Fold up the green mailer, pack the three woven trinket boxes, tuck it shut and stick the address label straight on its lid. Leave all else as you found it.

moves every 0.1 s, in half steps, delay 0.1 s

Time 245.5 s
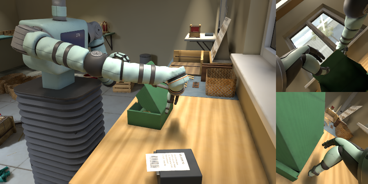C520 R532598467483598512542496591081t513490603i518589604m504590605e461543443 L484559495573553458454585526028t513481604i518440605m503440605e452599579

hold
hold
hold
hold
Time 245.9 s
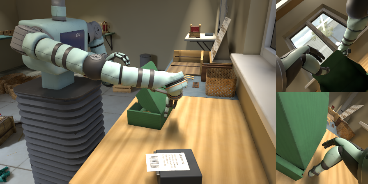C520 R531601467483598512542496591081t513490603i518589604m504590605e460545443 L484559495573553458454585527028t513481604i518440605m503440605e452599579

hold
R494494500
hold
hold
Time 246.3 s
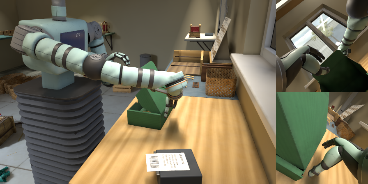C520 R531601467483598512542496591081t513490603i518589604m504590605e460545443 L484559495573553458454585527028t513481604i518440605m503440605e452599579

hold
R490498507 L522486489506500511500t500497500i500502500m500503500
R481502512500498500500 L547474477513498521500i500501500m500501500
R483502507 L554470472514498525500t501488498i500507499m500504499e506486412
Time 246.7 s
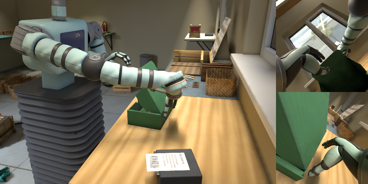C520 R530601468483598512542496591081t513490603i518589604m504590605e459546441 L486558494572556459451583528027t513480604i518441605m503441605e452599576

L552472473515498527500t499500500i500501500m500501500e520476416
L549480476514500523500t500493498i500505499m500503499e535470430
L544488480510500518500t499504501i500499501m500500501e540472454
R497496503 L535504485506500511500e542480487
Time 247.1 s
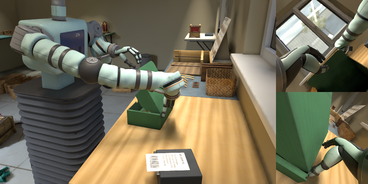C520 R529601468483598512541496591081t512490603i518589604m504590605e458547438 L498554488560573466436568536018t513475604i518444605m503444605e456595559

L525518488e545486517
L520526490e546488532
L518524490e541486531
L511514494500500500500e527490519
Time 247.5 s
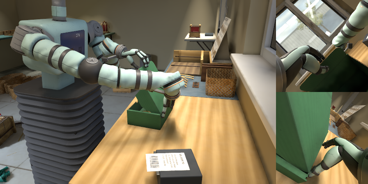C520 R529601468483598512541496591081t512490603i518589604m504590605e458547438 L504558484556577468433564537021t512477604i518444606m503443606e465591560

hold
hold
hold
hold
L499498503t500497500i500504500m500504500
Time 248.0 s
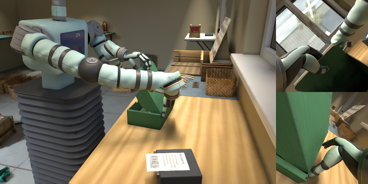C520 R529601468483598512541496591081t512489603i518589604m504590605e458547438 L506560483556577468433564537021t512477605i518443606m503443606e468590562

Lt500495500i500506500m500506500
Lt500495500i500506500m500506500
Lt500495500i500506500m500506500
Lt500495500i500506500m500506500
